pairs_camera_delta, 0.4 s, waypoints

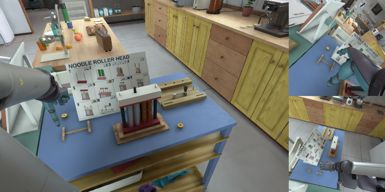R -323 59 636, -1 76 65, -36 -61 70, 96, tips 15 -12 123, 24 106 124, 7 107 125, -10 40 66, -21 39 60. Base. Camera 645, -3 -79 -61

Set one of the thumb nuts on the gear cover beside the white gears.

position x=+1 y=+21 z=+16 thumb thumb_x=+0 thumb_y=+0 thumb_z=+0 index index_x=+0 index_y=+0 index_z=+0 middle middle_x=+0 middle_y=-1 middle_z=+1 ring ring_x=+0 ring_y=+0 ring_z=+1 little little_x=+0 little_y=+0 little_z=+0 | base forward=+0 left=-1 turn_left=+0.0
